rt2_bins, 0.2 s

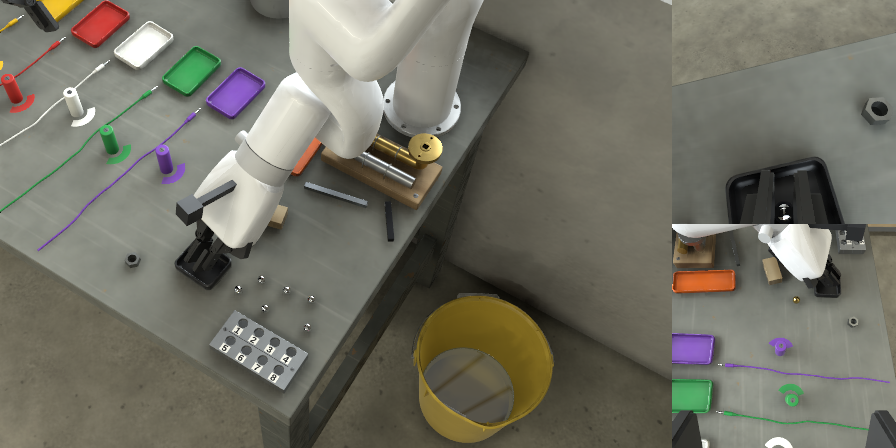R 384 -30 285, 3 59 -81, 100 2 5, 89. L 482 229 38, 68 -17 -71, -23 -97 0, 11. Camera 857 667 1079, -43 -26 -86, -57 82 3

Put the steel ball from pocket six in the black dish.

0 128 128 128 128 128 128 0 128 128 128 128 128 128 255
